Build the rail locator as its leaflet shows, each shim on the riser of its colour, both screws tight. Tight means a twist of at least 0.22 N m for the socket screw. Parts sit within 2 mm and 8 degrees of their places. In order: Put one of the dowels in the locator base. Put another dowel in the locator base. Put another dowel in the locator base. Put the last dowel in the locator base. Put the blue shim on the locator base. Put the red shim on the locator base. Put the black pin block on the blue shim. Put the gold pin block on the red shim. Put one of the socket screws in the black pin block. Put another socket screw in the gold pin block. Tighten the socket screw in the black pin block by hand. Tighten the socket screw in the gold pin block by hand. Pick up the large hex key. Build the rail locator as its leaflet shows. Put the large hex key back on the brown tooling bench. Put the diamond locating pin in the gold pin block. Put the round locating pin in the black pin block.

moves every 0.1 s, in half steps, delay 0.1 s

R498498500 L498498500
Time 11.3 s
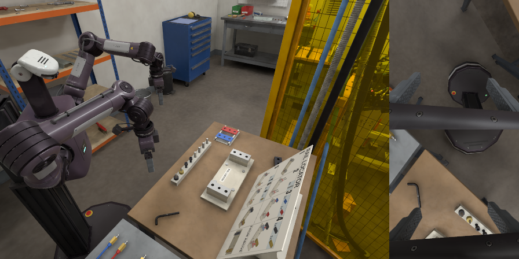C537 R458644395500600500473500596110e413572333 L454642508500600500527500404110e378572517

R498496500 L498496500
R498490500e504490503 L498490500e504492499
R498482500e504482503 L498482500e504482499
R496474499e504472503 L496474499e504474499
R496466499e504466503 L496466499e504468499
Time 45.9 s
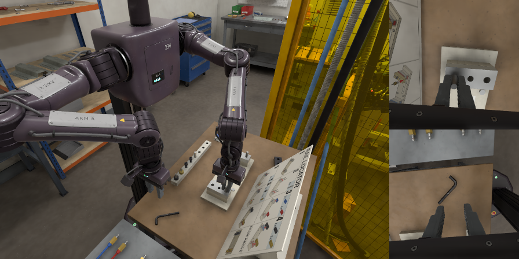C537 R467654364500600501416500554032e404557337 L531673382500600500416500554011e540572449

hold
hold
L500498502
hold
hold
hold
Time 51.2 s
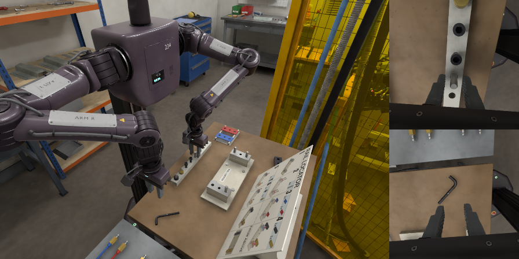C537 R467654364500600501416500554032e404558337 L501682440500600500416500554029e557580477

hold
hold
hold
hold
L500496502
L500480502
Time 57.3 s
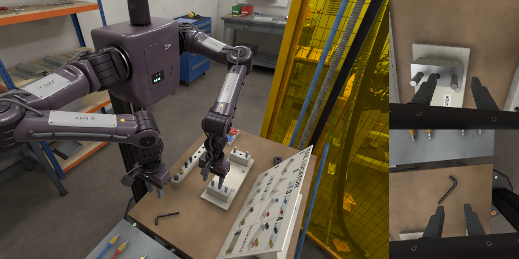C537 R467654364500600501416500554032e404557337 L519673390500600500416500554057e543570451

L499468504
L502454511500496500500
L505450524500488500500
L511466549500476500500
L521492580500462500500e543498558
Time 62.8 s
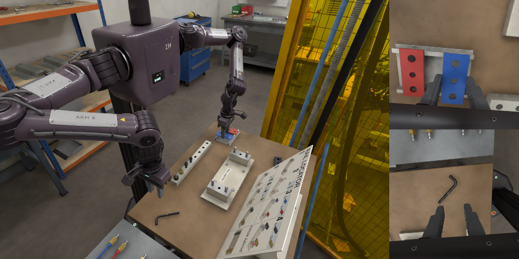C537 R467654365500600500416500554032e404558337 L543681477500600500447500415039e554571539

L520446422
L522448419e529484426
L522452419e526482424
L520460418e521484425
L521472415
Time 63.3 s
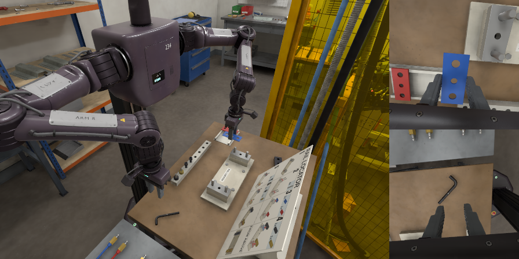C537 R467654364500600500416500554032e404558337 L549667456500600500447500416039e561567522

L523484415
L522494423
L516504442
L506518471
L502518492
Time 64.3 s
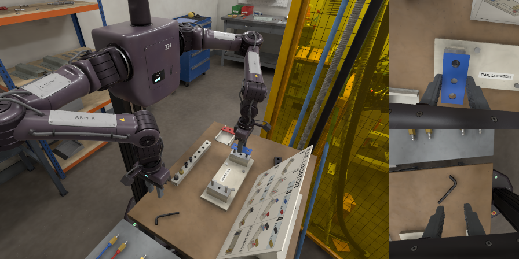C537 R467654365500600500416500554032e404558338 L555667433500600500446500416039e564568500

hold
hold
L499498506
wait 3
L500500502
L500504502498500498500
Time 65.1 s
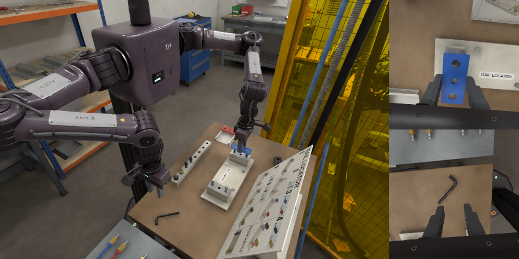C537 R467654364500600500416500554032e404558338 L555667433500600500446500416039e564568500

L499506504
L499508504
L499510504
L500510502
L500508502
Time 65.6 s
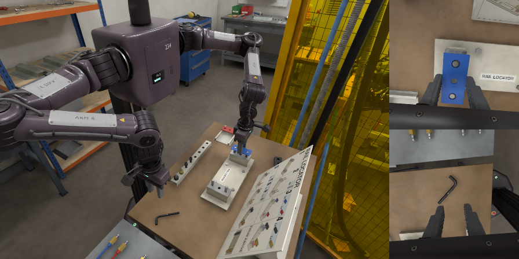C537 R467654364500600500416500554032e404558338 L555669434501600500446500416039e563570500

L500508502
L499510504
L499510504
L500510502
L498510500e500498490
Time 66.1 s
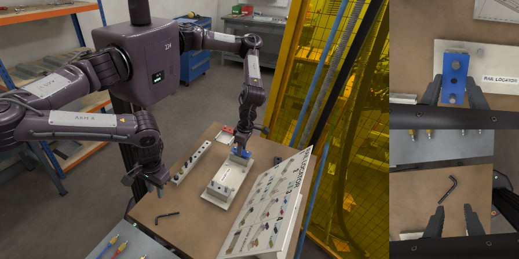C537 R467654364500600500416500554032e404558338 L555672434501600500446500416039e563571500

L498508502e500500492
L500508502e499504494
L499510504
L500508502
L500506502
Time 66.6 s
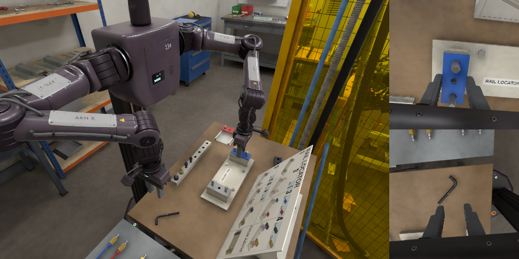C537 R467654364500600500416500554032e404558338 L555675434501600500446500416039e563572499

hold
hold
hold
L500498502
hold
hold
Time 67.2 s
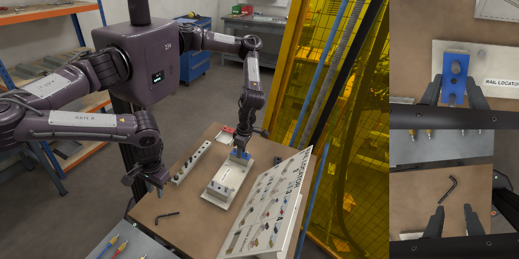C537 R467654364500600501416500554032e404558337 L555675433501600500446501416039e563572499

hold
L500500502500500500517
hold
hold
hold
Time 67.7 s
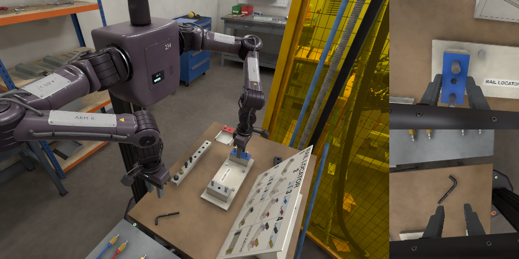C537 R467654364500600500416500554032e404558338 L555675433501600500446500416044e563572499

hold
hold
hold
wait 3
L500492502
L499474504
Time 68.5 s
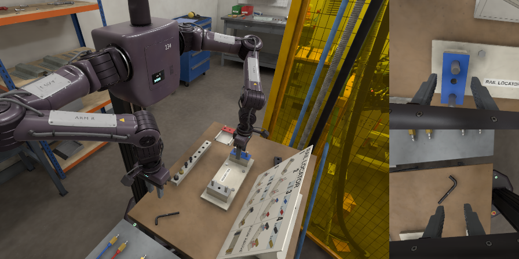C537 R467654364500600500416500554032e404558338 L555675433501600500446500416056e563572499

L498456512
L496442532
L495446556
L495470585
L494498601e488490591
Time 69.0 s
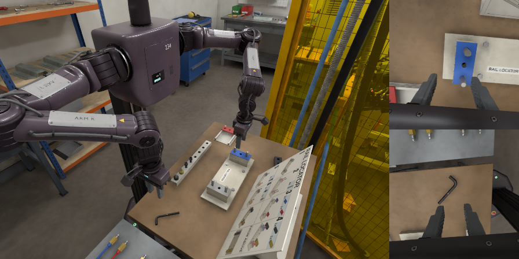C537 R466654364500600501416500554032e404558338 L555663445501600500446500416056e563566513

L493520605e480498588
L494530601e474504587
L494534601e467508585
L492534600e460506586
L492534600e456500579
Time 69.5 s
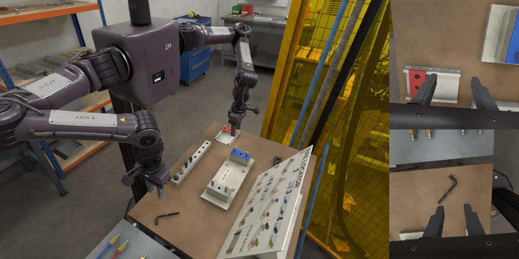C537 R467654365500600500416500554032e404558338 L553671473501600500446500416056e555566538

L493534596e451504574
L494532589e452500566
L496530573e462498547
L498528542e482502519
L498524518e498506500
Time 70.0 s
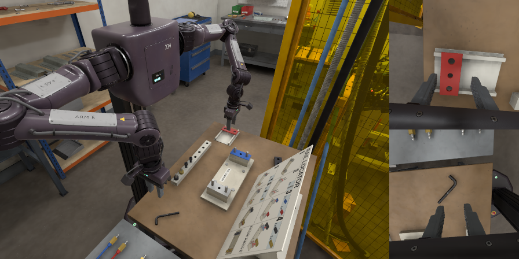C537 R467654365500600500416500554032e404558337 L552679493501600500446500416056e545566553

L499514506
hold
hold
L496498501500500502500
L498498502
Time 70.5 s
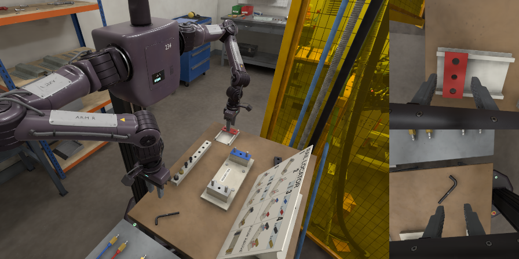C537 R467654365500600500416500554032e404558337 L552682494500600500446500416056e544567553

hold
L498502500
L498514500
L496522501
L496522501
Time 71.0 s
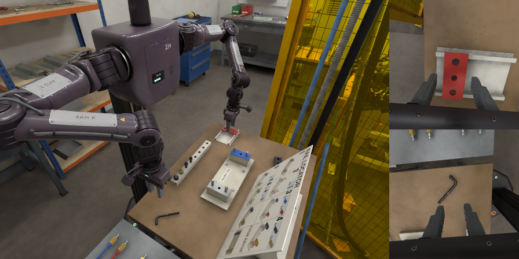C537 R467654365500600500416500554032e404558337 L552684494500600500446500416056e545567553

L498516502500500498500
hold
L498500500
hold
hold
hold
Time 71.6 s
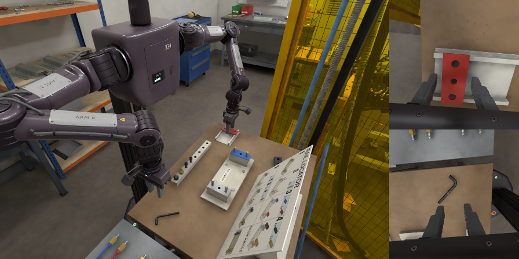C537 R467654365500600500416500554032e404558337 L552687494500600500446500416056e546569551

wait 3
L498500500500500500460
L500500500500500500460
L500498500500500500460
hold
L498498502500500500460
L498500502500500500490
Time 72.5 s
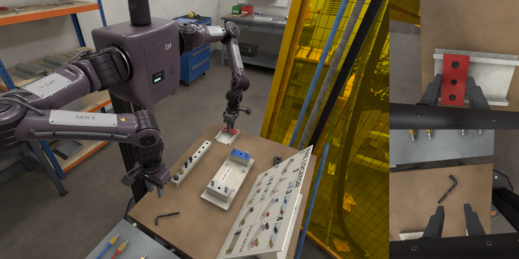C537 R467654365500600500416500554032e404558337 L552687494500600500446500416040e546569551

L496492499500500500490
L496472497500500500490
L496454481
L486448450
L479452422
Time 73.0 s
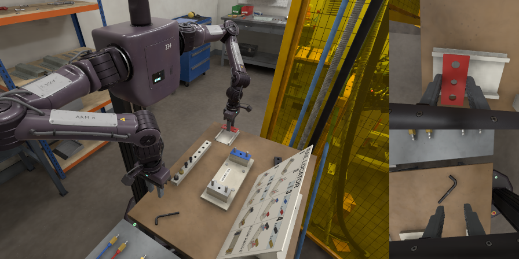C537 R467654365500600500416500554032e404558337 L551680491500600500447500416039e545567552

L475458409
L476458405e552498415
L476458407e548492412
L473458409
L473460409
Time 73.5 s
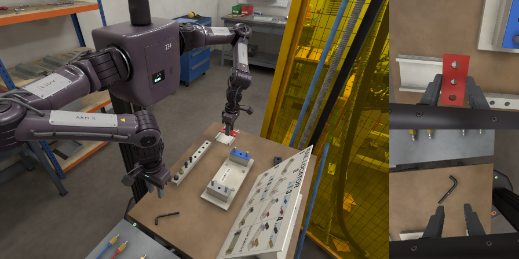C537 R467654364500600500416500554032e404558337 L545668465500600500446500416039e557567533

L474468407
L475482403
L475494401e510506388
L475498401e502504390
L473498401e494506397
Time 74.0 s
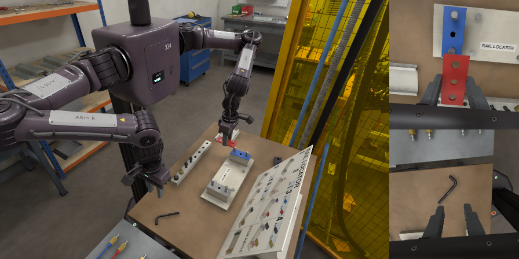C537 R467654364500600500416500554032e404558337 L538663438500600501446501416039e564568505

L473498401e486508399
L475498403e479508404
L475498403e470508404
L475498403e464506407
L475498401e455506407
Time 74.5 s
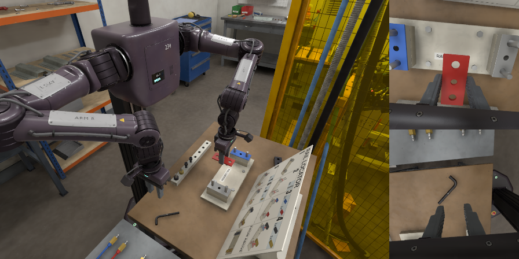C537 R467654364500600500416500554032e404558338 L531663410500600501446501416039e559570476

L476498405e450502412
L477498412
L481502431
L487514461
L496518487
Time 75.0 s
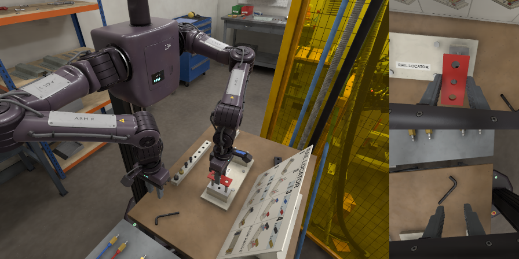C537 R466654364500600501416500554032e404557337 L525664387500600501446501416039e545571454

L500510500
hold
hold
hold
hold
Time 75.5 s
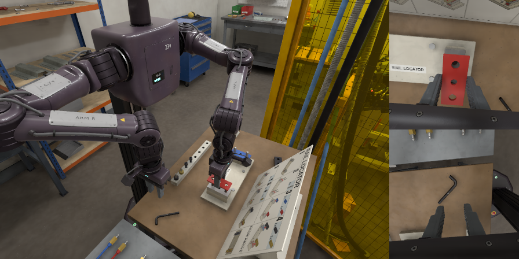C537 R467654364500600500416500554032e404557337 L525667386500600500446500416039e543572452

hold
L501498506
hold
hold
hold
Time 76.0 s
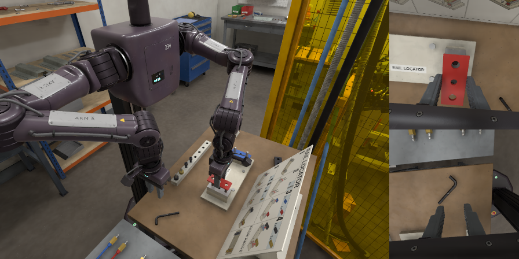C537 R467654364500600500416500554032e404557337 L525667386500600500446500416039e544572453

hold
L499500504
L501504504500502500500
L501506504
L499508504
L499508504498500500500
L499508504
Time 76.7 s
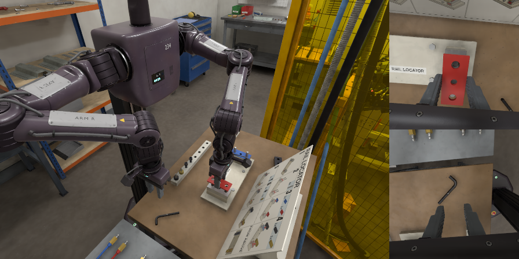C537 R467654364500600501416500554032e404557337 L525668386500600500446500416039e543573452

L499508504
L499510504
L499510504
L499508504
L500508502
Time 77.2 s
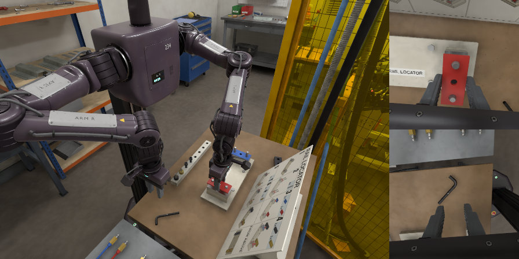C537 R467654364500600501416500554032e404557337 L525672386500600500446500416039e543575453

L500508502
L497508504
L497508504
L499508504
L499508504
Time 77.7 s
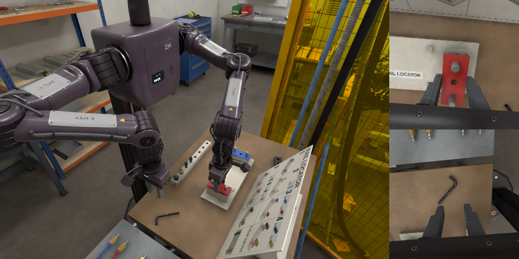C537 R467654364500600501416500554032e404557337 L525674386500600500446500416039e542577452

L499506504
hold
hold
L499500504500500500513
hold
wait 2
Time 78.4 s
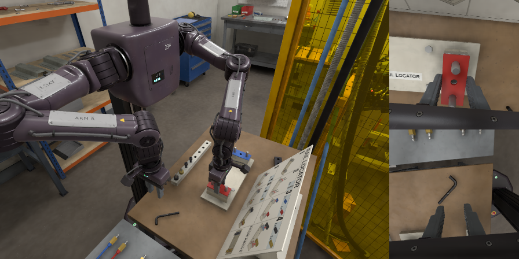C537 R467654364500600501416500554032e404557337 L525676386501600500446500416039e542577452

hold
hold
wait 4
L500490502
L500472502
L508452510500504500500e513470505
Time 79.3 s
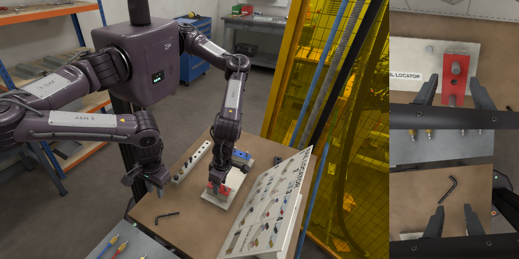C537 R467654364500600501416500554032e404557337 L525675386500600500446500416052e542577452

L528442524500512500500e528458522
L549448538500520500500
L567474552500526500500
L580498561500532500500
L583510564502534500500
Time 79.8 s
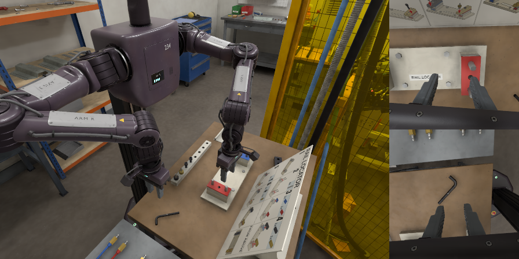C537 R466654364500600501416500554032e404558337 L535664393501600500434500424052e551568461

L582512561500534500500e529488551
L580514561500532500500e523484547
L582514559500534500500
L584516558500538500500
L587518552500542500500
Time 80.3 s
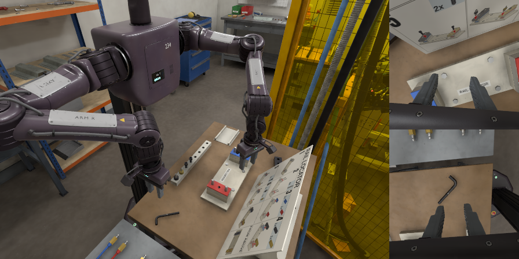C537 R466654364500600501416500554032e404557337 L558667409500600500414500450052e559565476

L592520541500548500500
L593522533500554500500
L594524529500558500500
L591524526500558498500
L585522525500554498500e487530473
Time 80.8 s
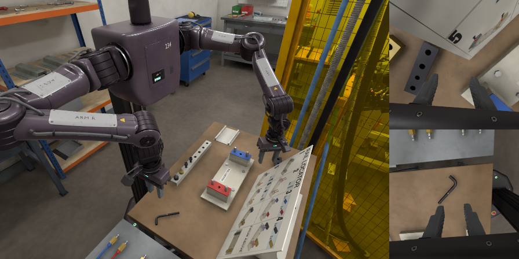C537 R467654364500600500416500554032e404557337 L584674420499600500400499495052e560565479

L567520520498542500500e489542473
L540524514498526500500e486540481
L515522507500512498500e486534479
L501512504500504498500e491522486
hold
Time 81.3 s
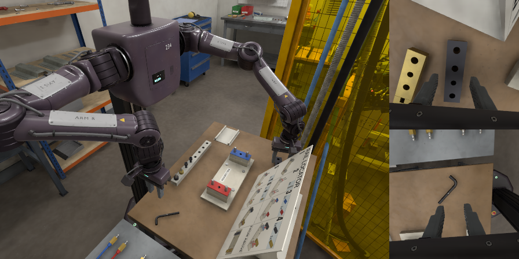C537 R467654364500600500416500554032e403558338 L600681423500600500404500528052e557574474

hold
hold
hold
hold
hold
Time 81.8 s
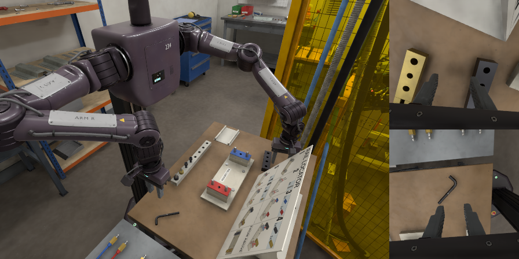C537 R467654364500600501416500554032e404558338 L600681423500600500404500528052e557574474

hold
hold
L482494521500502500500
L463490542500506500500
L450486557500510500500
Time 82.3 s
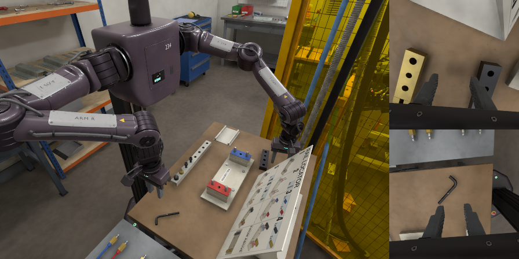C537 R467654364500600501416500554032e404558338 L598681425500600500404500529052e558573477

L443488562500512500500
L456500544500510500500
L477514524
L490514508500502502500
hold
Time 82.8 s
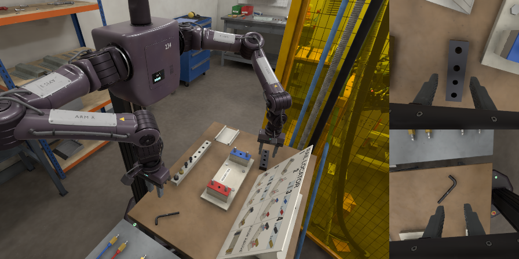C537 R466654365500600500416500554032e404558338 L587680437501600500407501536052e563568494

hold
L497498504
L497500505
L497516505
L497532504
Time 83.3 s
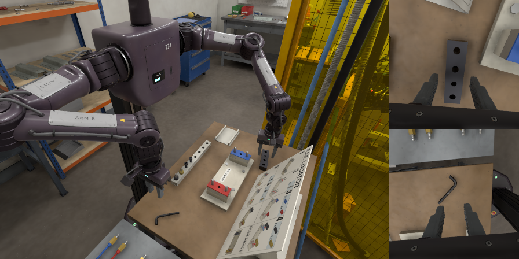C537 R467654365500600500416500554032e404558338 L587681437500600500407500537052e563570494

L497538504500498500500
L498532502
L498518502
hold
hold
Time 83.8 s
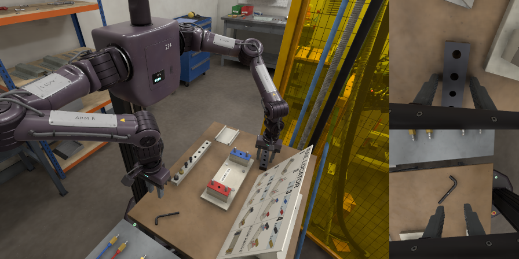C537 R467654364500600501416500554032e404558338 L587689437500600500407500536052e562574492

L497498504500500500460
L500498502500500500460
L500498502500500500460
hold
L498498502500500500460
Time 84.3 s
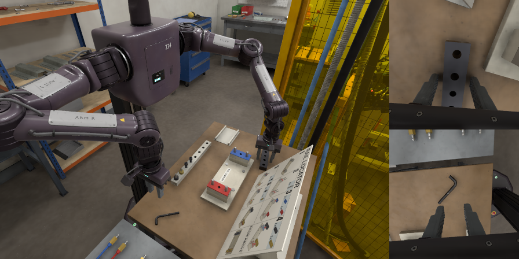C537 R467654364500600500416500554032e404558338 L587689437500600500407500536050e562574492

L498498502500500500465
L498496502
L498478502500502500500e503484496
L495454503500506500500e505466507
L487426502498518500500e508452520
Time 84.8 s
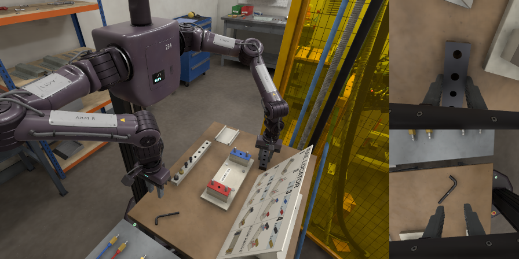C537 R467654364500600500416500554032e404558338 L586688437500600500407499536034e562573492

L475406501498532500500
L467402500500544500500
L462410498500554500500
L455436499500564500500
L451462500500570500500e496462497
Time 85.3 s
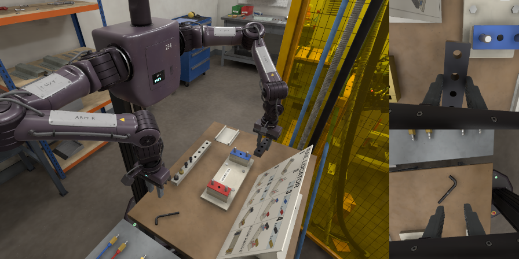C537 R467654365500600500416500554032e403558338 L580666437500600500424500565034e564558499

L449482500500572500500e496474487
L447490500500574500500e496478487
L447494500500572500500e498490489
L447494502500572500500e499502494
L447494500500572500500
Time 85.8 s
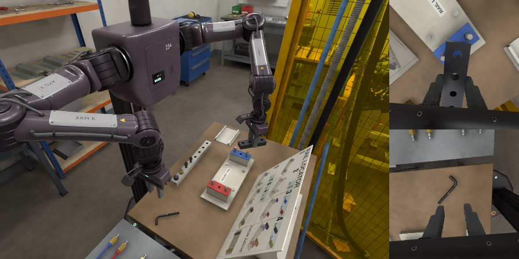C537 R467654364500600501416500554032e404558338 L565661436500600500491500600034e563551499

L449494500500572500500
L453494501500566500500
L459498502500556500500
L473508501500536500500e502510492
L487516502500518502500e503528495
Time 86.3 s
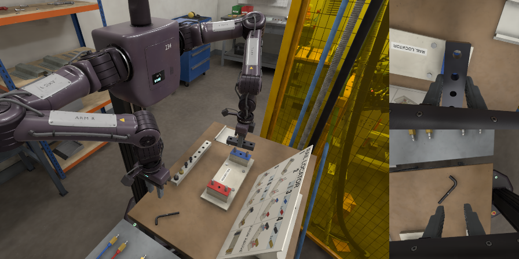C537 R467654364500600500416500554032e404558338 L552662436500600500550499587034e563550496

L495512503e504522503
L500500502498500500500e500506500
hold
hold
hold
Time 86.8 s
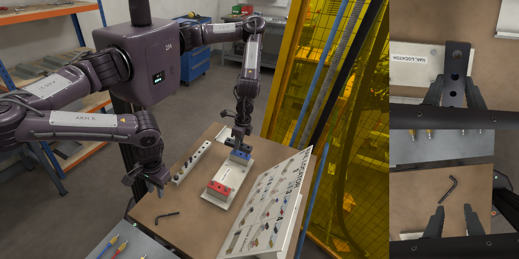C537 R467654364500600500416500554032e403558338 L551665436500600500553500585034e563552496

hold
L500498502
L502502502e501514496
L500504502e502520500
L500504502e502520502
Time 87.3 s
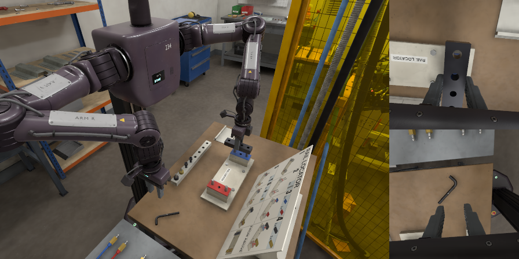C537 R467654364500600501416500554032e404558338 L552665436500600500553500585034e563553496

L500504502e500520500
L500504502e499510494
L500504502
L498504502
L497506504
